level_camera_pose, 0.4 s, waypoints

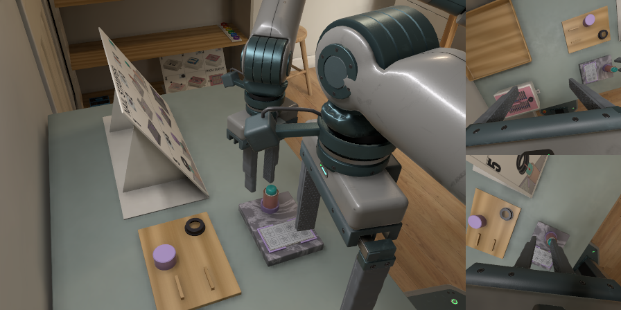R 54 552 605, 0 100 0, 81 0 59, 36. L 107 397 288, 0 100 0, -19 0 98, 128. Camera 658, 0 63 78, 100 0 0
R514638401500600500581500559036 L527599322500600500481500598128

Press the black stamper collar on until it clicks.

R487641393500600500581500559053
